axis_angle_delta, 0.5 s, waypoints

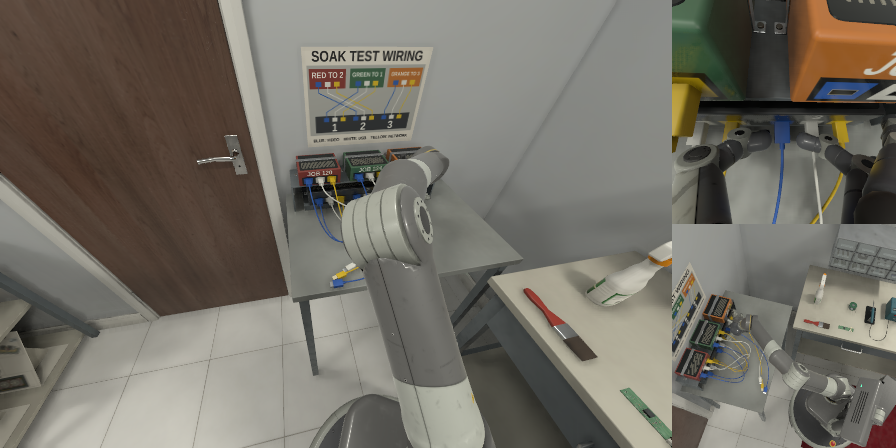R 811 183 53, 59 22 -77, 41 -91 5, 29, tips 0 -27 159, 30 122 158, 0 26 161, -30 123 159. Base. Head 17 41. Camera 38 207 559, 71 20 -67, 28 -96 1

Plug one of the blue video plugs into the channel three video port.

position: -5.5 -2.0 6.3; rotation: -0.01 -0.04 1.00 3.1; gripper: 2.5; thumb: 0.0 0.1 -0.1; index: 0.0 0.2 -0.2; middle: 0.0 -0.2 -0.1; ring: 0.0 0.2 -0.2
